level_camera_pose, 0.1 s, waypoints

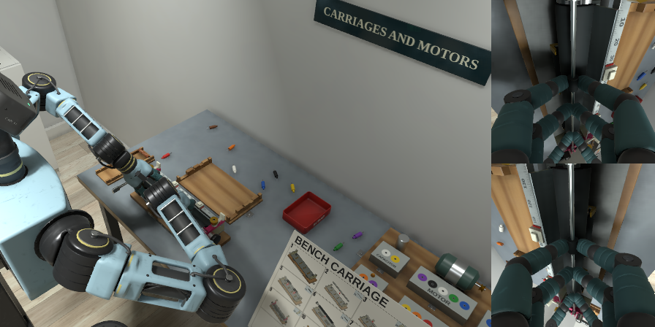R -167 941 843, 10 85 51, -63 45 -63, 6, tips 19 -11 130, 19 11 130, -19 5 130, -19 -5 130. L -251 943 927, 51 85 10, 63 -45 63, 6, tips 19 11 130, 19 -11 131, -19 -6 130, -19 4 130. Base. Camera 1039, 2 66 75, 100 -3 0
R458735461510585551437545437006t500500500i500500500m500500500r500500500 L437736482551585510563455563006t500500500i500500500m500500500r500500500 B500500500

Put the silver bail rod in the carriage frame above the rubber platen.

R458735461509586551437544436000t500499500i500501500m500501500r500499500 L437735482551585510563455563000t500501500i500499500m500499500r500501500 B501500500
